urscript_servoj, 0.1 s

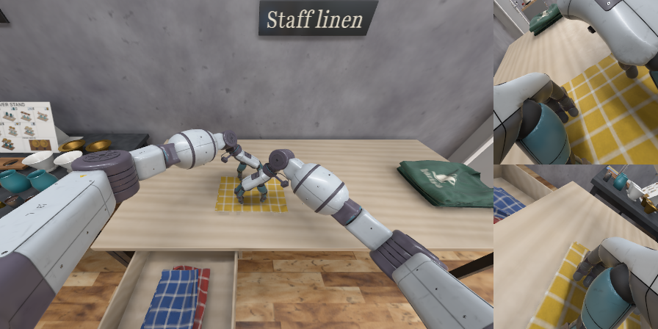R joints 65 28 -48 92 76 -77 -47, 684 -24 835, 0 -1 -100, 0 100 -1, 76, tips 21 10 154, 30 106 155, 6 106 154. L joints 97 21 -92 60 114 -56 -63, 826 -18 836, -1 0 -100, 0 100 0, 76, tips 21 -10 154, 30 -106 155, 6 -106 155. Torso joints 485. Base. Head 0 40. Camera 198 0 1458, 77 0 -64, 0 -100 0
servoj([1.1305, 0.4942, -0.8317, 1.5998, 1.3197, -1.3468, -0.8266]) # right
rq_move(93) # right
set_thumb([0.021, 0.010, 0.154]) # right
set_index([0.030, 0.106, 0.155]) # right
set_middle([0.006, 0.106, 0.154]) # right
servoj([1.6879, 0.3681, -1.5977, 1.0555, 1.9972, -0.9702, -1.1027]) # left
rq_move(93) # left
set_thumb([0.021, -0.010, 0.154]) # left
set_index([0.030, -0.106, 0.155]) # left
set_middle([0.006, -0.106, 0.155]) # left
set_torso([0.485])
set_base([0.000, 0.000, 0.0000])
set_head([0.0007, 0.6993])

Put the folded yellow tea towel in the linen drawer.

servoj([1.1230, 0.4916, -0.8345, 1.5894, 1.3158, -1.3380, -0.8378]) # right
rq_move(92) # right
set_index([0.029, 0.107, 0.154]) # right
servoj([1.6773, 0.3630, -1.5944, 1.0439, 1.9944, -0.9681, -1.1122]) # left
rq_move(92) # left
